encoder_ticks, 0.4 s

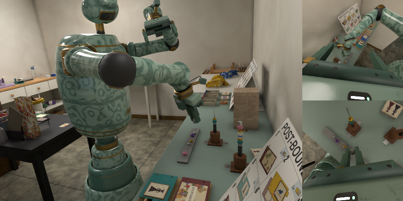R joints 94 48 -102 116 -128 69 12, 481 -149 920, 26 25 -93, 67 -75 -2, 16. L joints 99 23 -54 126 -123 85 -1, 364 -66 1250, 26 -79 -56, -96 -22 -15, 110. Torso joints 319. Base. Camera 483 -941 1232, -21 94 -27, 98 18 -11
3118,2591,891,3362,591,2837,2187,16,3170,2309,1434,3479,647,3014,2042,110,319,0,0,2048

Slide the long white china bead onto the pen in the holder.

3182,2501,939,3221,712,2891,2057,12,3169,2309,1434,3478,647,3014,2042,110,319,0,0,2048
